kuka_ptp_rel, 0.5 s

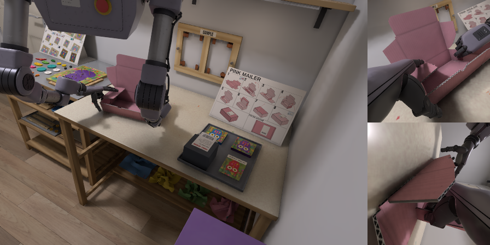R joints -36 -4 82 -66 33 -24, 283 -144 34, 85 -13 -52, 17 98 3, 0, tips 11 38 124, 21 49 125, 5 51 125, -12 43 56, -28 40 51. L joints -35 2 92 -99 37 94, 248 86 51, 14 -39 -91, -83 46 -32, 96, tips 15 0 125, 30 -139 102, 5 -148 107, -11 -39 66, -27 -37 59. Torso joints 692. Base. Camera -766 -271 676, 82 -6 -56, 1 -99 12

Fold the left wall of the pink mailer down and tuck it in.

R: PTP_REL {A1 -0.03, A2 0.08, A3 0.04, A4 0.04, A5 -0.01, A6 0.01}
L: PTP_REL {A1 -0.39, A2 -0.40, A3 1.96, A4 -6.55, A5 -0.76, A6 5.30}
L: SET_middle({middle_x 0.0, middle_y 5.5, middle_z 4.5})
